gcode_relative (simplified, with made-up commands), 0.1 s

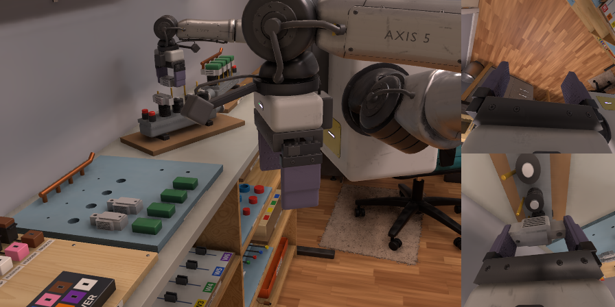R 371 -701 1098, 0 0 -100, -57 82 0, 82. L 283 440 1239, 0 0 -100, 0 -100 0, 94. Base. Camera 417 943 1476, -13 -92 -37, -99 16 -5

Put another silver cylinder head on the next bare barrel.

T1 G91 G1 X0.2 Y-0.6 Z-0.7 A0.0 B0.0 C-0.2 S71.8
